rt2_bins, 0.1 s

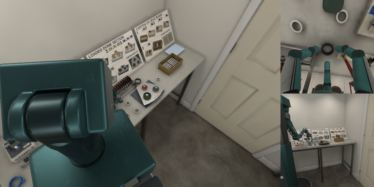R 467 -164 47, 0 0 -100, 3 100 0, 54, tips 0 -35 153, 30 18 152, -30 18 152. Base. Camera -91 -41 965, 48 -30 -82, -51 -86 2

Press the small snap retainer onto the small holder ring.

0 128 129 121 128 128 128 163 128 128 128 128 128 128 128 128 128 128 128 128
